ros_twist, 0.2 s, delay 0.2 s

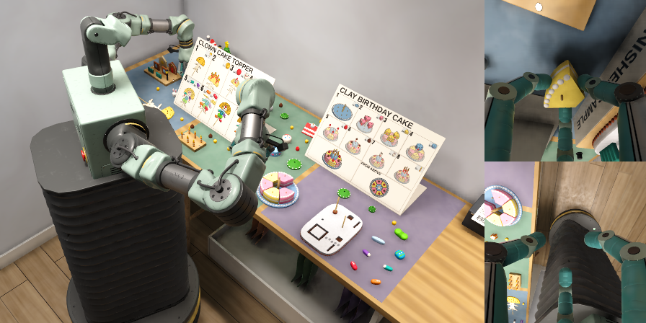R 331 -328 1111, 0 0 -100, -100 -5 0, 53, tips 0 -35 147, 30 17 147, -30 18 146. L 488 562 825, 11 -8 -99, 35 94 -4, 37, tips 0 25 147, 23 -13 146, -24 -14 146. Base. Camera -126 -1161 2018, 34 65 -68, 91 -42 4

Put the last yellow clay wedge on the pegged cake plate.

right_twist: {linear: {x: 0.000, y: 0.000, z: 0.000}, angular: {x: 0.00, y: 0.00, z: 0.00}}
right_gripper: {position: 0.053}
right_thumb: {thumb_x: 0.000, thumb_y: 0.000, thumb_z: 0.000}
right_index: {index_x: 0.000, index_y: 0.000, index_z: 0.000}
right_middle: {middle_x: 0.000, middle_y: 0.000, middle_z: 0.000}
left_twist: {linear: {x: -0.115, y: 0.045, z: 0.223}, angular: {x: 0.05, y: -0.01, z: -0.35}}
left_gripper: {position: 0.022}
left_thumb: {thumb_x: 0.000, thumb_y: 0.000, thumb_z: 0.000}
left_index: {index_x: 0.000, index_y: 0.000, index_z: 0.000}
left_middle: {middle_x: 0.000, middle_y: 0.000, middle_z: 0.000}
cmd_vel: {linear: {x: 0.000, y: 0.000}, angular: {z: 0.00}}
